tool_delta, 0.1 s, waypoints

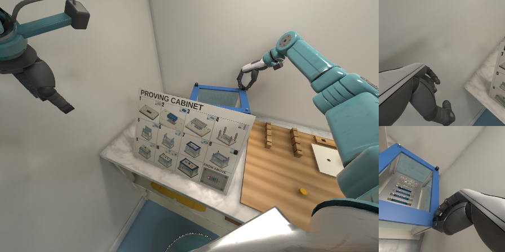R 277 318 588, 0 100 0, -79 0 62, 12, tips 16 33 125, 24 60 126, 6 59 125. L -269 162 216, 1 100 0, 84 0 -54, 30, tips 16 -16 107, 16 -78 107, 6 -44 74. Base. Head -22 46. Camera 506, 0 72 70, 100 0 0

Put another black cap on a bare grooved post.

R499501496500500500504t500498500i500501500m500503500 L500500501500500502500t500500500i500500500m500500499 B500500500 E501500
